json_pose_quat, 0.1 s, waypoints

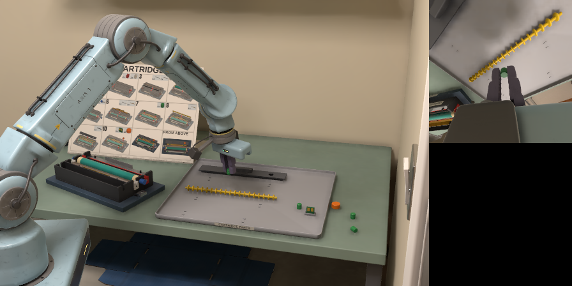R 528 393 867, 13 12 -98, 71 -70 0, 11. Base. Camera 447 -1078 1529, 3 93 -37, 100 -4 -2
{"arm": {"position": [0.528, 0.393, 0.867], "rotation": [0.033, -0.919, -0.385, -0.084], "gripper": 0.011}, "base": [0.000, 0.000, 0.000]}

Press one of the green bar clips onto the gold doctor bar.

{"arm": {"position": [0.493, 0.396, 0.868], "rotation": [0.035, -0.929, -0.359, -0.080], "gripper": 0.000}}
